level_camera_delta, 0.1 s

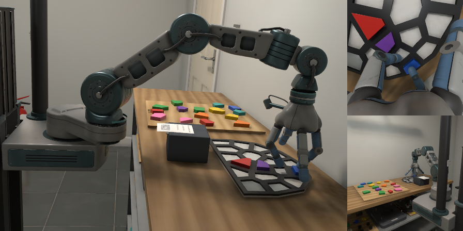R 331 321 826, 1 100 0, 99 -1 -11, 31, tips 0 -26 157, 124 0 139, 0 24 157, -124 0 138. Base. Camera 359, 2 26 97, 100 -9 0

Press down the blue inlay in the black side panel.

R497489503500499501520t500488500m500516501r500500500 B500500500
